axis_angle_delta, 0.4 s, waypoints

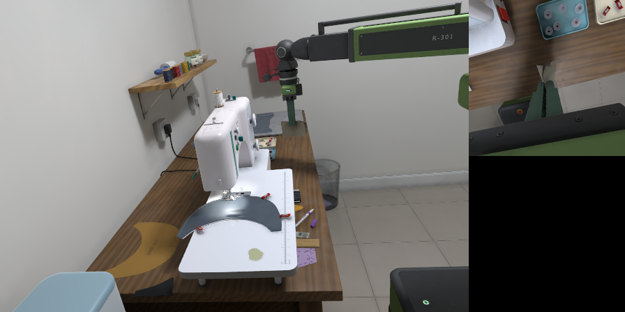R 607 -293 898, 0 -1 -100, -3 -100 1, 3. Camera 602 919 1253, 18 -92 -35, -98 -14 -15

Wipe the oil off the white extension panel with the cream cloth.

position: 0.2 11.7 0.0; rotation: 0.81 -0.02 0.59 0.7; gripper: 0.6
